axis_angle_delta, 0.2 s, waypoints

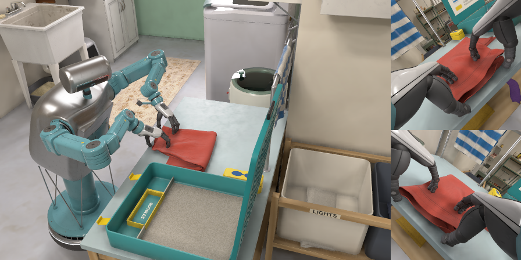R 518 10 821, 6 22 -97, 98 19 10, 70, tips 15 4 125, 21 89 125, 4 90 125. L 510 132 820, 6 -22 -97, -98 19 -10, 70, tips 15 -4 124, 21 -89 125, 4 -89 125. Base. Camera 1171 -1266 1893, -28 77 -57, 95 32 -4

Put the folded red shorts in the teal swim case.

right position: 0.0 0.0 -0.5; gripper: 7.0; index: 0.0 -0.1 0.0; middle: 0.0 0.0 0.0
left position: 0.0 0.0 -0.5; rotation: -0.43 0.55 -0.71 0.5; gripper: 7.1; thumb: 0.0 0.0 0.0; index: 0.0 0.0 0.0; middle: 0.0 0.0 0.0
base: 0.0 0.0 0.0
